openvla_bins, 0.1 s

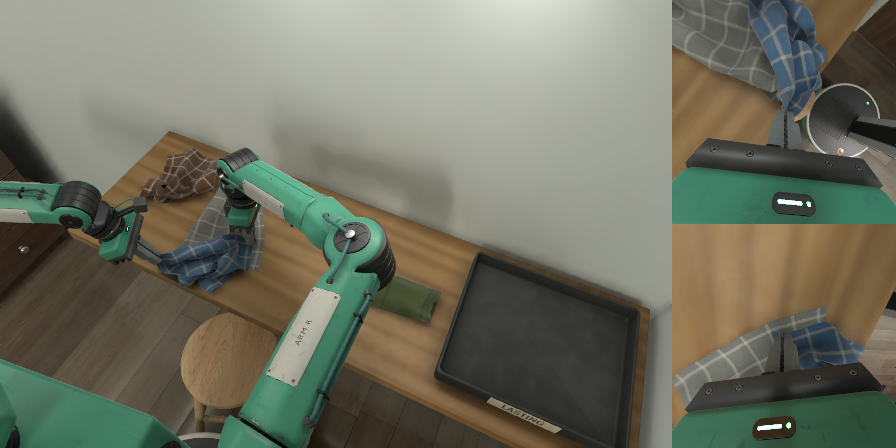R -205 35 1100, -2 72 69, -13 68 -72, 2. L -404 74 1027, 41 53 74, 3 80 -59, 3. Base. Camera 927, 0 -60 -80

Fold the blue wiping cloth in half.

125 126 125 128 132 134 1 128 128 128 128 128 128 2 128 128 128
